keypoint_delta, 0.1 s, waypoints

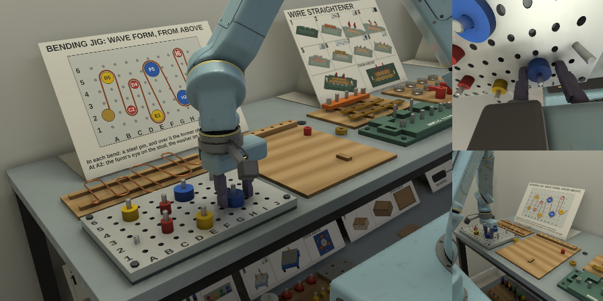R -23 333 634, 1 100 0, 80 0 60, 41. Camera 368, -2 37 93, 100 6 0

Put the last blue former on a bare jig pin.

R499479500499501499500501499
